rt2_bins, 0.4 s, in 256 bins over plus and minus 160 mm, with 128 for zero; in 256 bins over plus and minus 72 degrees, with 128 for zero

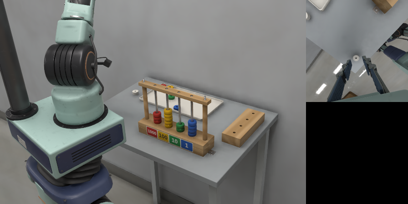R 251 331 74, -1 -1 -100, -40 -92 1, 42. Base. Camera -379 -819 781, 55 68 -49, 75 -66 -7

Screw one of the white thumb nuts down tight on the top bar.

0 128 129 119 128 128 128 177 128 128 128
